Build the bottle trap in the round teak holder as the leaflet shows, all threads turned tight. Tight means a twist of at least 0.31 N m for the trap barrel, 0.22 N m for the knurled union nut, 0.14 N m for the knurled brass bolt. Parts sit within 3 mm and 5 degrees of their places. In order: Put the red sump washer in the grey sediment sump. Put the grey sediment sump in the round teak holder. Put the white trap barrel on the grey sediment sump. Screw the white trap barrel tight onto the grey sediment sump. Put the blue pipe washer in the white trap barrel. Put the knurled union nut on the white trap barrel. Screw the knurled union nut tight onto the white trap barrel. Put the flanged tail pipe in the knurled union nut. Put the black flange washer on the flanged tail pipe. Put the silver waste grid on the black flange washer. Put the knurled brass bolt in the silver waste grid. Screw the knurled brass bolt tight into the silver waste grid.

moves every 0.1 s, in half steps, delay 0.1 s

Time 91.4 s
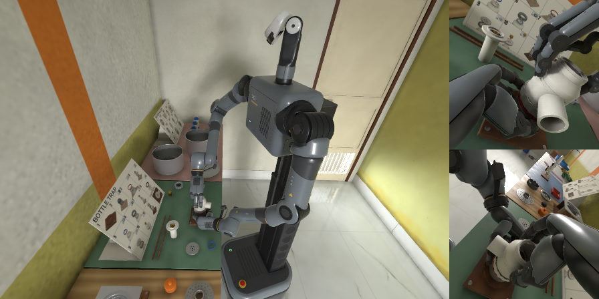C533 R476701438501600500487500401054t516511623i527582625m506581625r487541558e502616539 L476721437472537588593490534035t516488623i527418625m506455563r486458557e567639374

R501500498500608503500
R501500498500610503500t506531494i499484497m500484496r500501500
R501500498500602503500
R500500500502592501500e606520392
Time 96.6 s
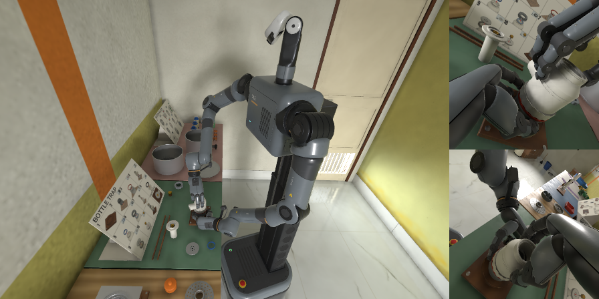C533 R475701438500600501511501401054t515511623i527583624m506581624r487540559e490608536 L476721436472537589593489534035t516488623i527418625m506455563r486458557e567639374

R504500498499594502500
R501500498500594503500i499483498r500501499
R500500500500588503500
R500500503500568503500t506531494r500501499
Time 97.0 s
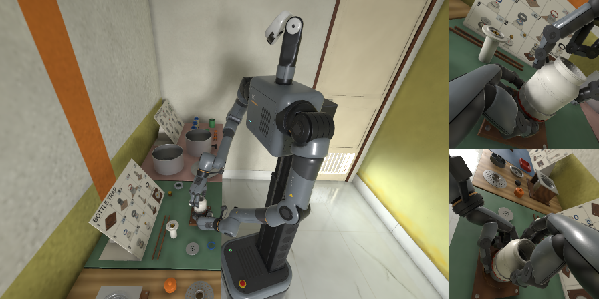C533 R476701439501600501445501416054t515512623i527583625m506581624r487541558e525628536 L476721436472537588593490534035t516488623i527418625m506455563r486458557e567639374

R502500501500536503500
hold
hold
R500500500500510500500
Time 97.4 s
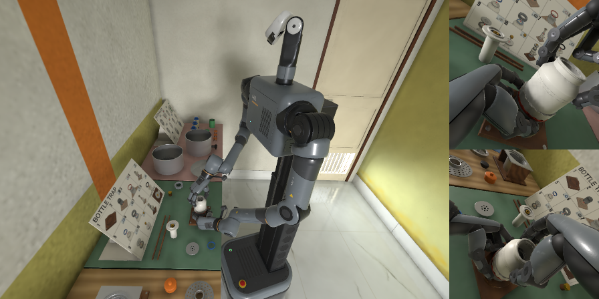C533 R476701440500600501422501437054t517511624i527583625m506581624r486542557e541633528 L476721436472537589593490534035t516488623i527418625m506455563r486458557e567639374

R501500498500520500500t504530494i499484498m500487497r500501500
R502500497500526500500
R501500498500530500500
R500500500500532500500
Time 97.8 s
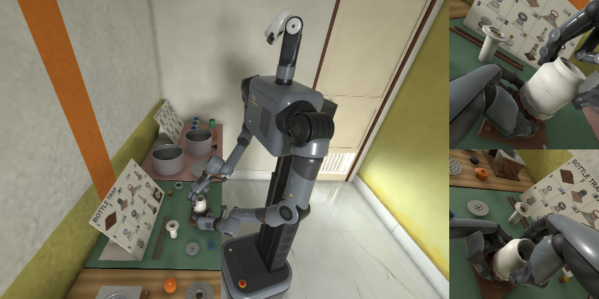C533 R476702440500600501415501447054t516512623i527583625m506581624r486543557e546635524 L476721436472537589593489534035t517488623i527418625m506455563r486458557e567639374

R500500500500532500500
R500500497500530500500
R500500497500526500500
R501500498502516501500
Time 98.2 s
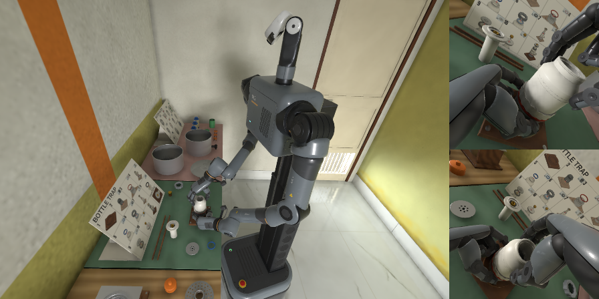C533 R476702440501600501405501468054t516512623i527583625m506581624r486543557e554636516 L476721436472537589593489534035t517488623i527418625m506455563r486458557e567639374

R500500500
R500500500500502500500
hold
hold
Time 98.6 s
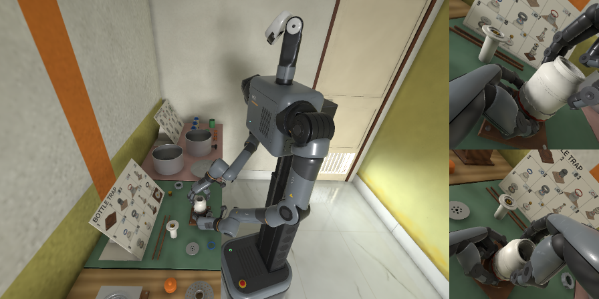C533 R476702440500600501403501474054t515512623i527583625m506581624r486543557e556636513 L476721436472537589593489534035t517488623i527418625m506455563r486458557e567639374

R498500499500510500500t507530495m500487498e500500493
R498500499500520500500e497502490
R500500500500528500500e492504491
R500500500500532500500e488506489
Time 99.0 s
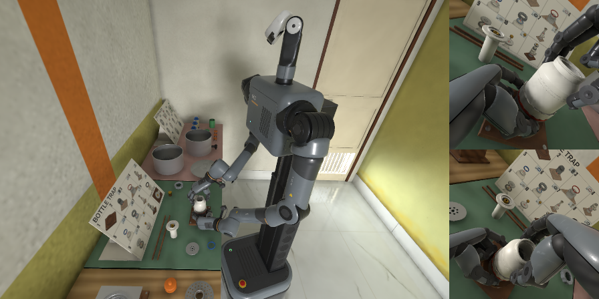C533 R476702440500600501402501481054t516511624i527583625m506581624r486543557e555636512 L476721436472537589593489534035t517488623i527418625m506455563r486458557e566639374

R501500498500532500500e485506486
R500500497500532500500t507530494e482506487
R498500499500532500500t508530494e480506487
R500500500500528500500e481506488
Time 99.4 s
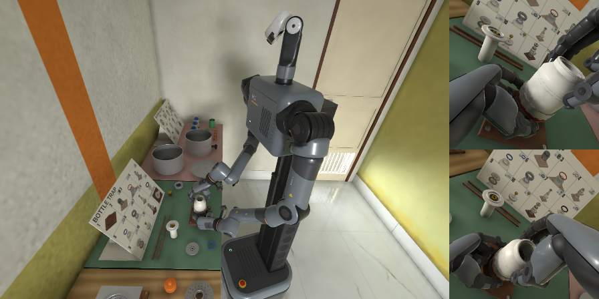C533 R476702440500600501400500503054t514511623i527583624m506581624r486543557e552637510 L476721436472537589594489534035t516488623i527418625m506455563r486458557e566639373

R500500500500518500500
Rt511530494
hold
hold
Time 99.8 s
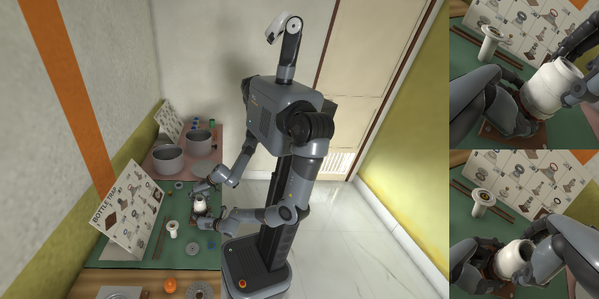C533 R476702440500600501401500514054t513512623i527583624m506582624r486543557e550638509 L476721436473537589594489533034t516487623i527418625m506455563r486458557e566639373

Rt506515499i499492500m500493499 Lt503484499i499517498
Rt499500500i500499500m500499500 Lt500501500i500501500
Rt500499500i500501500m500501500 Li500499500
Rt500499500i500502500m500502500 Lt500501500i500498500
Rt501499500i500502500m500502500 Lt500501500i500498500
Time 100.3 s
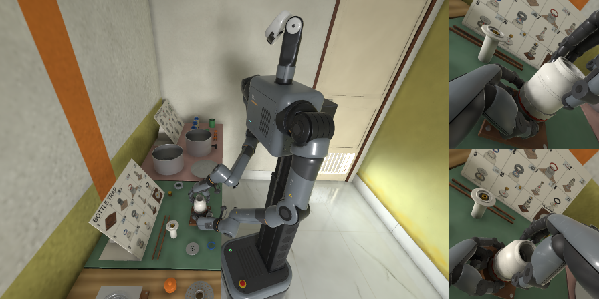C533 R476702440500600501401500515058t512509623i527584625m506583624r486543557e550638509 L476721436473537589594489534038t515490623i527416625m506455563r486458557e566639373

Rt501498500i500503500m500502500 L500500500t500502500i500498500
Rt503492500i501508500m500508500r500498504 Lt501510500i501492500m500501504r500501503
Rt503491500i501509500m500511500r500498506 Lt501514500i501487500m500502507r500501505
Rt503493500i501505500m500507500r500498507 Lt501512500m500501508r500501505
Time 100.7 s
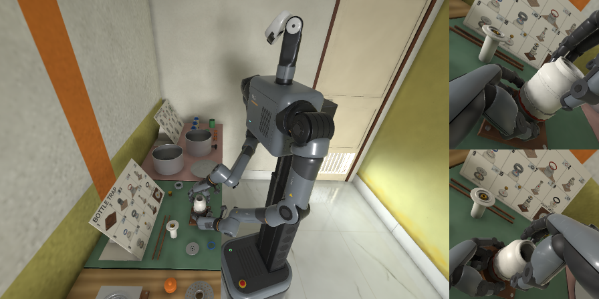C533 R476702440500600501401500516068t514505623i528590625m506589625r487542559e550638509 L476721437472537588593489534046t516496623i527410625m506456565r487458559e567639374

Rt502497500m500502500r500499505 Lt501506500i501496499m500500507r500501505
Rr500499504 Li500501500r500501505
Rt501500500 Li500501500m500500503r500501504
Lr500500504
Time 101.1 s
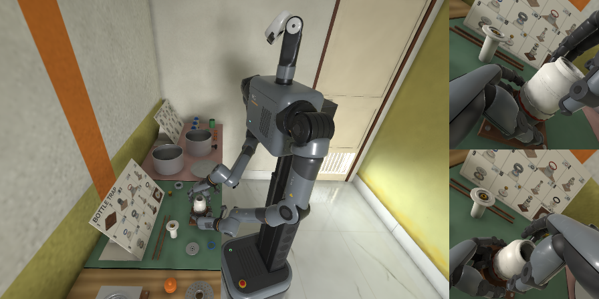C533 R476702440500600501401500516077t516500623i528593625m506593625r487540565e550638509 L476721436472537588593489535058t517505623i528403625m506456573r487460565e567639374

Rr500500501 Lr500500503
L504500488
L512500464
Re492500504 L520498440498500499500
Re486500509 L523494422496502499500r500500499
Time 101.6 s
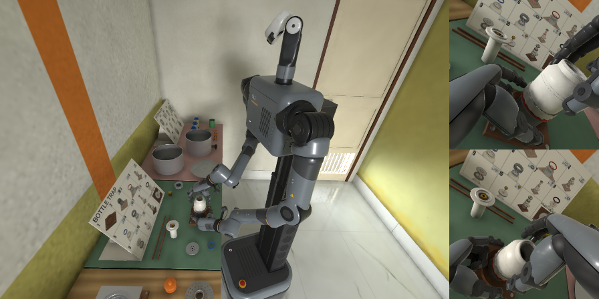C533 R476702440500600501401500516077t517500623i528593625m506593625r487540567e550638509 L477721433472537588593489535058t517505623i528403625m506456575r487460568e568638372

L515476414488506499500
L499450412480510497500r500500498
R500484500 L486430415475512496500r500500499
R500460500 L479420417475512496500
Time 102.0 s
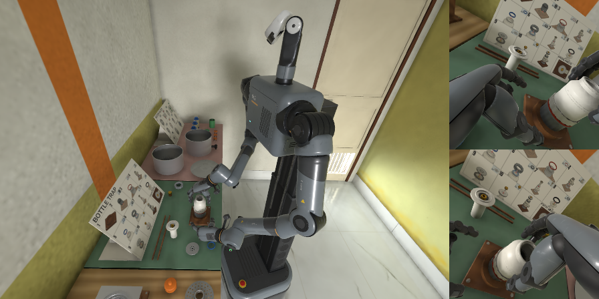C533 R476702439500600501401500516077t517500623i528593625m506593625r487540567e548638510 L480716415475546585594491532058t517505623i528403625m506456575r487460567e574633357

R502442497497494500500e504496515 L474416421474510498500
R505434494492480504500e501492536 L472416424474510498500
R513448480486462512500e497488555 L471416428477510498500
R521476458480446520500e485482566 L470416433477510500500
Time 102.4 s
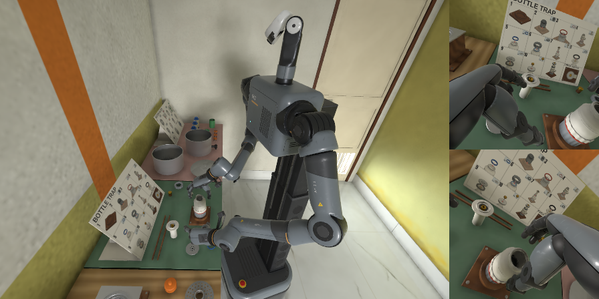C533 R476690439499600499400499509077t517500623i528593625m506593625r487540567e549637514 L475699397483563576596495526058t517505623i528403625m506456575r487460567e580623343

R527502440480434523500e467482560 L475426439478510499500
R532520427485428524500e450488543 L476432445480510500500
R534534418493426522500e435498517 L477442450483508500500
R536546412501424518500e419504492 L480450457486506499500
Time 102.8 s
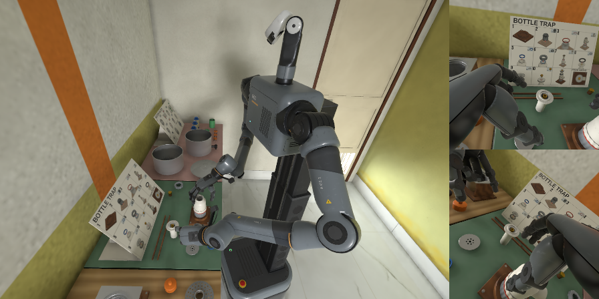C533 R481689426487598483408482465077t517500623i528593625m506593625r487540567e543634525 L470683383488575565598498519058t517505623i528403625m506456575r487460567e577610331

R533554412510424510500e400506470 L485458466487506500500
R530562413518426503500e378502449 L488466473487506500500
R526566422522434497500e371494431 L490478483
R518568436526444492500 L496490492
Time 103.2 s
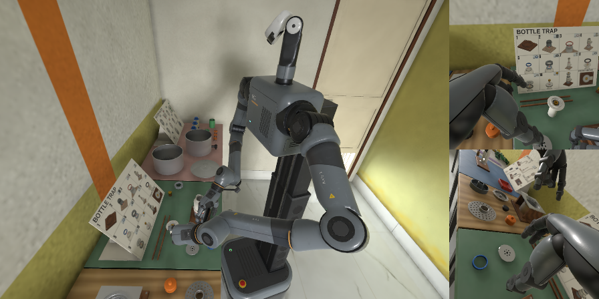C533 R488700406489598483443479421077t517500623i528593625m506593625r487540567e522635519 L466673376491581558599500515058t517505623i528403625m506456575r487460567e573600325

R512566451523454490500 L501498498500500500500
R507562468518468489500
R503556482513482492500
R502546491506492495500
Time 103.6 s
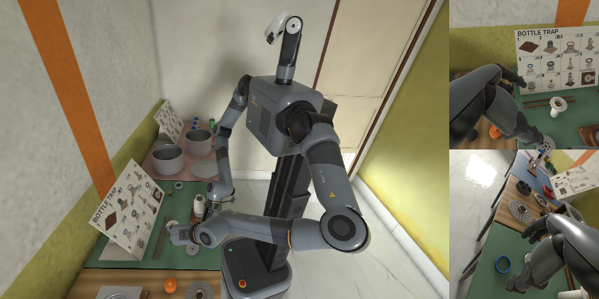C533 R492714395499600497472497404077t517500623i528593625m506593625r487540567e502632503 L466672374491582557599500515058t517505623i528403625m506456575r487460567e573599324

R500532497
hold
hold
R499500502
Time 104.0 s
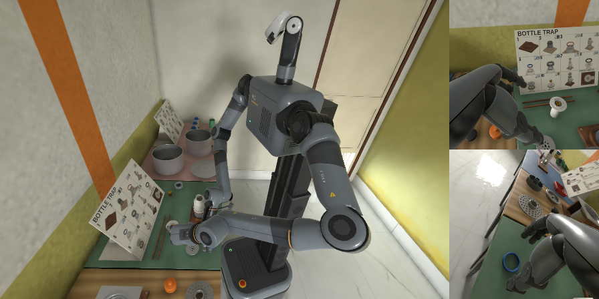C533 R493721394501600500476500403077t517500623i528593625m506593625r487540567e501632497 L466672375491582557599500515058t517505623i528403625m506456575r487460567e573599324

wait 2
R500500500t500504500i500497500m500497500
Rt500509500i499491500m500492500
Rt500513500i499488500m500488500
Rt500513500i499488500m500488500
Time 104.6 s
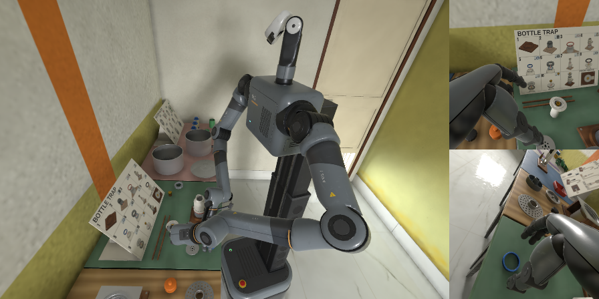C533 R492721394501600500476500403070t517504623i527590625m506590625r487540567e501632497 L466672375491582557599500515058t517505623i528403625m506456575r487460567e573599324

Rt500511500i499488500m500488500
Rt500510500i499488500m500488500
Rt500509500i499493500m500493500
Rt500507500i500495500m500495500
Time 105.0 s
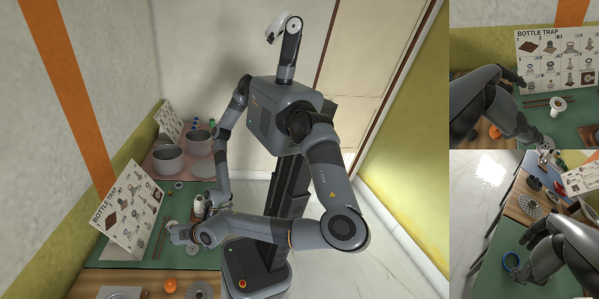C533 R492721394501600500476500403040t517518623i526574625m506575625r487540567e501632497 L466672375491582557599500515058t517505623i528403625m506456575r487460567e573599324

Rt500502500i500497500m500497500
Rt500499500i500499500m500499500
Rt500504499i500497499m500497499r500500499
Rt500501500i500499500m500499500r500501500
